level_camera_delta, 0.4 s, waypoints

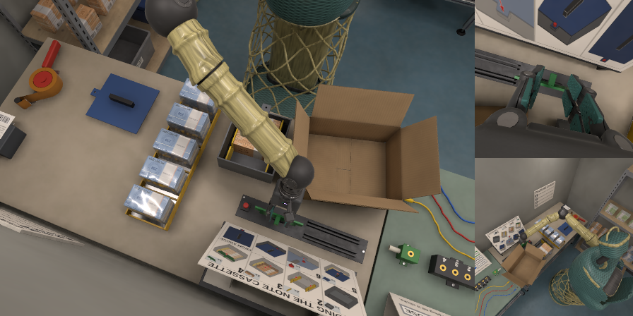R 113 1063 194, -10 95 -29, -93 1 36, 44. Base. Camera 1207, -2 94 34, 100 2 0

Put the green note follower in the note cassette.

R495531487503501499500 B500500500
